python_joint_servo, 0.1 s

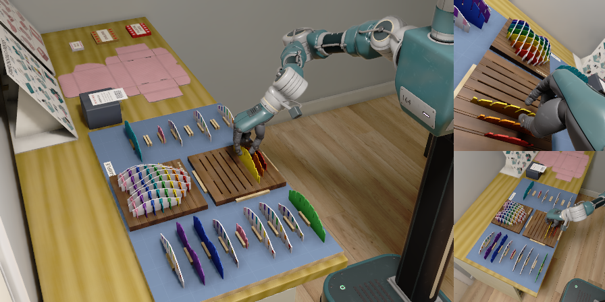R joints 37 63 -50 133 28 -80 68, 474 -197 83, 11 -1 -99, 99 -12 11, 8, tips 15 31 124, 15 63 125, 6 44 68, -10 41 60, -22 40 56. Torso joints 657. Camera 956 889 947, -29 -75 -59, -93 37 -1
arm.servo_j([0.652, 1.101, -0.873, 2.314, 0.497, -1.398, 1.183])
arm.gripper.move(0.008)
arm.move_thumb(0.015, 0.031, 0.124)
arm.move_index(0.015, 0.063, 0.125)
arm.move_middle(0.006, 0.044, 0.068)
arm.move_ring(-0.010, 0.041, 0.060)
arm.move_little(-0.022, 0.040, 0.056)
torso.move(0.657)

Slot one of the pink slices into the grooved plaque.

arm.gripper.move(0.005)
arm.move_thumb(0.016, 0.032, 0.125)
arm.move_index(0.016, 0.061, 0.126)
arm.move_middle(0.006, 0.044, 0.069)
arm.move_ring(-0.010, 0.039, 0.064)
arm.move_little(-0.022, 0.040, 0.058)
